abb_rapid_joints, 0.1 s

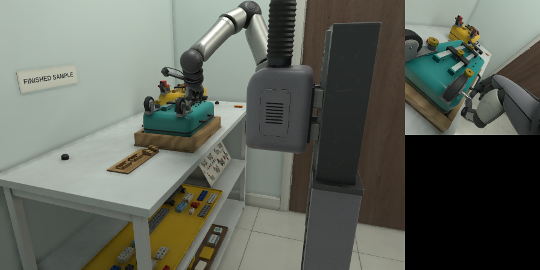R joints 155 31 42 134 -71 -89 168, 365 -158 918, 21 0 -98, -1 -100 0, 4, tips 15 26 90, 15 47 92, 6 38 52, -8 36 47. Torso joints 638. Base. Camera -31 799 1153, 33 -89 -31, -94 -34 -1
MoveAbsJ [155.5,30.7,42.1,133.8,-70.9,-89.3,167.5], vmax, fine, tool0;
g_MoveTo 3.6;
Set_thumb [15.0,26.3,90.4];
Set_index [15.4,47.3,91.9];
Set_middle [5.7,37.8,52.3];
Set_ring [-8.3,35.8,47.2];
Set_torso [637.6];
Set_base [0.0,0.0,0.0];

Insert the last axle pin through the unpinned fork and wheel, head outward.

MoveAbsJ [154.8,30.2,41.8,132.5,-71.4,-89.1,166.9], vmax, fine, tool0;
g_MoveTo 0.0;
Set_thumb [14.7,30.6,88.9];
Set_index [15.8,41.8,88.9];
Set_middle [5.8,37.8,52.3];
Set_ring [-8.2,35.0,47.9];
Set_base [0.1,0.0,0.0];
